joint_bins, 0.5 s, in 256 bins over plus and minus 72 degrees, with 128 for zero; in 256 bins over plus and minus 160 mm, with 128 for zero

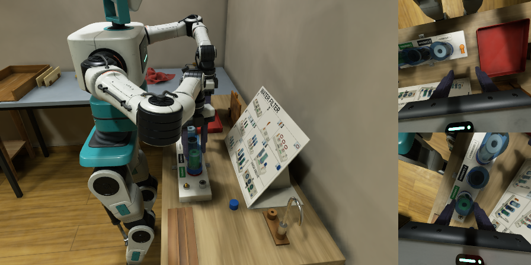R joints 88 60 -95 136 -96 86 -31, 311 -212 125, 0 0 -100, 96 30 0, 55. L joints 99 18 -101 108 -85 80 -92, 379 24 148, 1 0 -100, 1 100 0, 66. Torso joints 393. Base. Camera 260 -941 648, 8 85 -52, 100 -9 0

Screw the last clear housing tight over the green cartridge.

126 128 130 128 127 129 234 94 128 128 128 128 128 128 128 132 128 128 128 128
